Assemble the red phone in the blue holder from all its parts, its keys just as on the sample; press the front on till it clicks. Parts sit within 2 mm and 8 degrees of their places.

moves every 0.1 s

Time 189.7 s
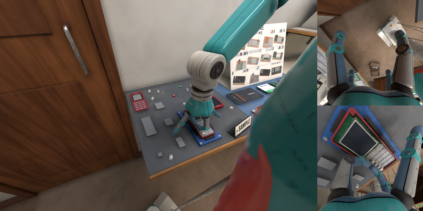C543 R533589315510599490535487407003t500492611i595500610m500508611r409500613e575489347 L396496262501600500571500571126t500573623i573500623m500427623r427500623e379460194 E455543

Rt500499500m500501500r499500500
Rt500497500m500502500r499500499
Rm500503500
Rr498500498
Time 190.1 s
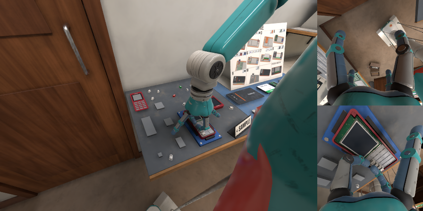C543 R532589315510599490535487407006t500490611i595500610m500510611r409500613e575488347 L396496262501600500571500571126t500573623i573500623m500427623r427500623e379460194 E455543

Rt500499500i501500499r496500497
Rr496500497
Rr497500497
Ri502500498
Rr499500499
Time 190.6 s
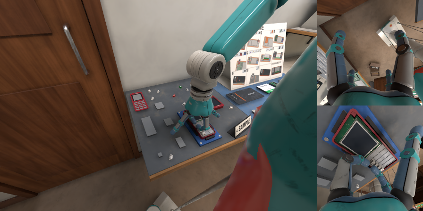C543 R532589315510599490535487407009t500489611i594500610m500511611r406500611e575488347 L396496262501600500571500571126t500573623i573500623m500427623r427500623e379460194 E455543

R501498500500501500500r497500497
R501494503500503500500r497500497
R501490508500506500500r497500497
R502486522501515501500
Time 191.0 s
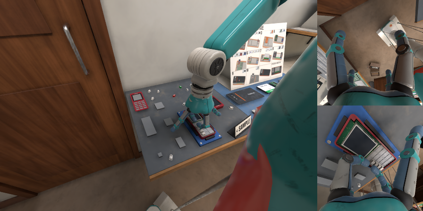C543 R533587317510599489531487406009t500489611i594500610m500511611r407500611e576486347 L396496262501600500571500571126t500573623i573500623m500427623r427500623e379460194 E455543

R503484537502526502500t500495500m500504500
R505489550503535501500t500494500m500506500
R505496559504541501500m500505500
R505499562504543501500e507490498
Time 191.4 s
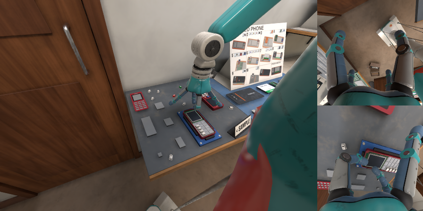C543 R534583338502600491481492402018t500484611i594500610m500516611r407500611e584478345 L396496262501600500571500571126t500573623i573500623m500427623r427500623e379460194 E455543

R505499562504543500500
R505498562505543499500
R505499560504542499500
R504499553504537499500
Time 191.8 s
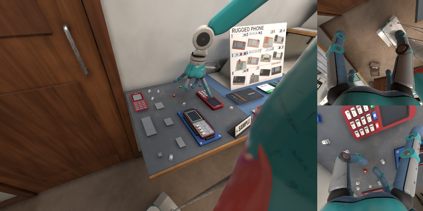C543 R536583365499600497425497434020t500483611i595500610m500517611r407500611e583478345 L396496262501600500571500571126t500573623i573500623m500427623r427500623e379460194 E455543

R504499543503530498500
R502500527502519499500
R501502513501509499500
R501502504
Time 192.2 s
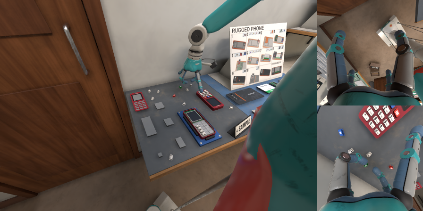C543 R538583379500600500408500461020t500483611i594500610m500517611r407500611e580481346 L396496262501600500571500571126t500573623i573500623m500427623r427500623e379460194 E455543

hold
R500498499501500500500
R500498499
hold
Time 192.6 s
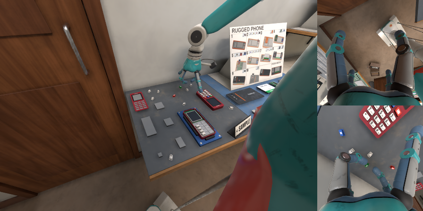C543 R537583379501600501408501461020t500483611i594500610m500517611r407500611e580481346 L396496262501600500571500571126t500573623i573500623m500427623r427500623e379460194 E455543

R501500500t500504500m500496500r497500497
R501508500t500501500i501500499m500499499r498500498
R500517499t500503500i502500498m500497500r497500497
R500519499t500500499i501500499m500499499r497500498
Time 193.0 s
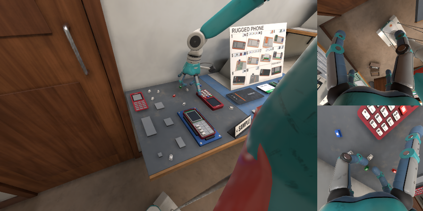C543 R538589379501600501408501461015t500486611i594500610m500514611r407500612e578484346 L396496262501600500571500571126t500573623i573500623m500427623r427500623e379460194 E455543

R501517500t500501500
R500512500i502500498e494508500
R500508499i502500499r499500499e494504501
Rr501500501
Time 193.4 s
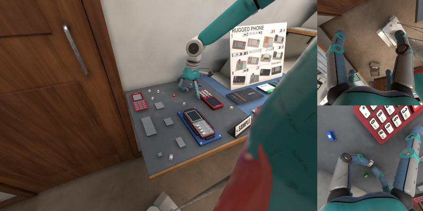C543 R538594379501600501408501461014t500486611i594500610m500514610r405500609e576488347 L396496262501600500571500571126t500573623i573500623m500427623r427500623e379460194 E455543

Rt500501500i502500498m500499501r499500499
Ri501500499m500500501r500500499
Rt500503500i502500499m500498500r499500499
Rt500505500m500495500
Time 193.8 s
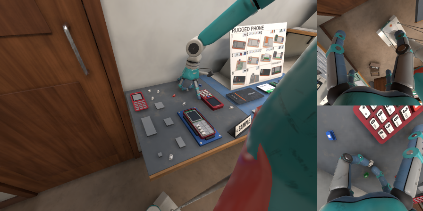C543 R537594379501600501408501461012t500488611i596500608m500513611r406500611e575488347 L396496262501600500571500571126t500573623i573500623m500427623r427500623e379460194 E455543

hold
Rt500505500m500495500
Rt500505500m500495500
Rt500505500m500495500
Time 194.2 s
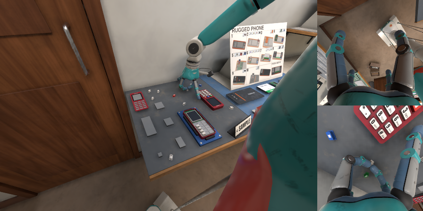C543 R538594379501600501408501461002t500493612i595500610m500509612r405500610e575488347 L396496262501600500571500571126t500573623i573500623m500427623r427500623e379460194 E455543

Rt500500499m500499499
Ri501500499r499500499
hold
Rt500501499i500500499
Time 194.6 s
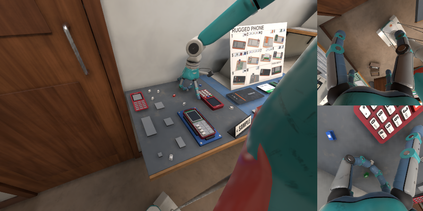C543 R538594379501600501408501461003t500492611i594500610m500508611r406500610e575488347 L396496262501600500571500571126t500573623i573500623m500427623r427500623e379460194 E455543

Rr500500499
R501497499i500500499
R501493499
R500486500500499500500
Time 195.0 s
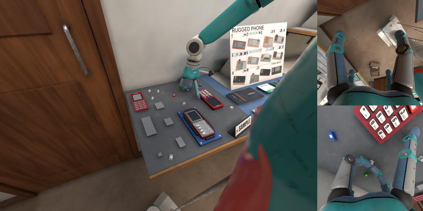C543 R538593379501600501408501461003t500493611i591500613m500509611r409500613e576487347 L396496262501600500571500571126t500573623i573500623m500427623r427500623e379460194 E455543

R500477499
R501476492499496501500
R503483482499489501500
R504491469499480501500m500498499
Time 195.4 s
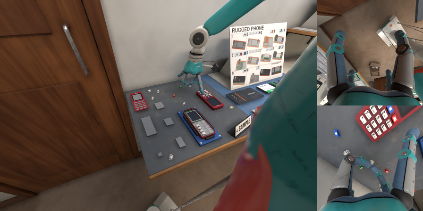C543 R538584374500600500414500449003t500493611i591500613m500509611r409500613e581481346 L396496262501600500571500571126t500573623i573500623m500427623r427500623e379460194 E455543

R506496455498472502500
R507498445497466502500
R507499441496462501500
R507499439496461500500
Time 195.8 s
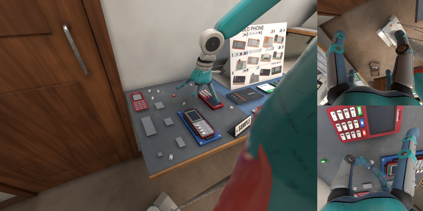C543 R540584350499600495451495413002t500493611i591500613m500509611r409500613e587477344 L396496262501600500571500571126t500573623i573500623m500427623r427500623e379460194 E455543

R507499439496462500500
R507499439496462500500e499502500
R507499440496462499500
R506499444497465498500
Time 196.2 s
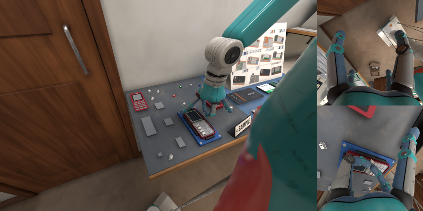C543 R543584323505599490508490401002t500493611i591500613m500508611r409500613e588478343 L396496262501600500571500571126t500573623i573500623m500427623r427500623e379460194 E455543

R505499452497470498500
R504500466498478499500
R503502481499488499500
R501502491499495500500
